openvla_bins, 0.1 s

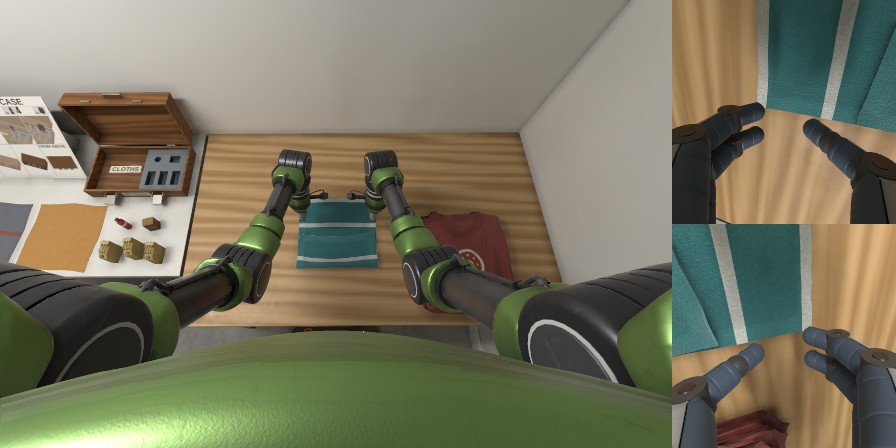R 118 -65 1027, 0 10 99, 0 -99 10, 33, tips 0 -26 145, 12 24 146, -12 25 146. L -108 -66 1026, 0 10 99, 0 99 -10, 33, tips 0 26 145, 12 -25 147, -12 -25 146. Base. Head 0 68. Camera 1025, 0 -38 -93

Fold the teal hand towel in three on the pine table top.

128 127 129 127 128 128 68 128 128 128 128 128 128 128 128 128 128 127 129 127 128 128 68 128 128 128 128 128 128 128 128 128 144 127 128 128 128
